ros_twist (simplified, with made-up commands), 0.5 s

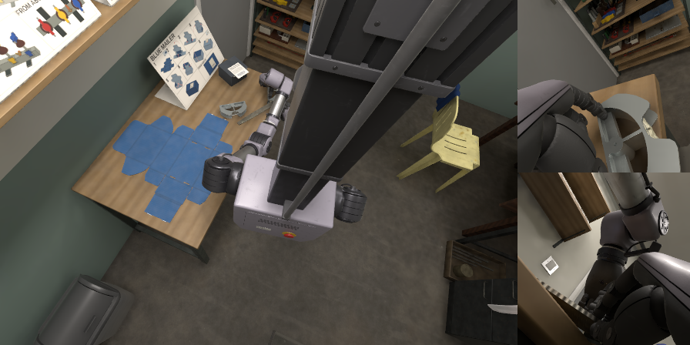R 638 89 837, 61 79 -7, -1 9 100, 0, tips 15 39 123, 21 53 125, 5 53 124, -11 54 122, -29 50 109. L 713 141 855, 1 0 -100, -95 -31 -1, 55, tips 16 -1 124, 25 -98 126, 5 -43 74, -11 -40 66, -27 -37 60. Base. Camera -300 98 1940, 43 -1 -90, 20 -97 10

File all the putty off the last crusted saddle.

right_twist: {linear: {x: 0.019, y: -0.013, z: 0.000}, angular: {x: 0.00, y: 0.00, z: 0.00}}
right_gripper: {position: 0.000}
right_thumb: {thumb_x: 0.000, thumb_y: 0.000, thumb_z: 0.000}
right_index: {index_x: 0.000, index_y: 0.000, index_z: 0.000}
right_middle: {middle_x: 0.000, middle_y: 0.000, middle_z: 0.000}
right_ring: {ring_x: 0.000, ring_y: 0.000, ring_z: 0.000}
right_little: {little_x: 0.000, little_y: 0.000, little_z: 0.000}
left_twist: {linear: {x: 0.000, y: 0.000, z: 0.000}, angular: {x: 0.00, y: 0.00, z: 0.00}}
left_gripper: {position: 0.080}
left_thumb: {thumb_x: 0.000, thumb_y: 0.000, thumb_z: 0.000}
left_index: {index_x: -0.001, index_y: 0.004, index_z: 0.003}
left_middle: {middle_x: 0.000, middle_y: 0.000, middle_z: 0.000}
left_ring: {ring_x: 0.000, ring_y: 0.000, ring_z: 0.000}
left_little: {little_x: 0.000, little_y: 0.000, little_z: 0.000}
cmd_vel: {linear: {x: 0.000, y: 0.000}, angular: {z: 0.000}}
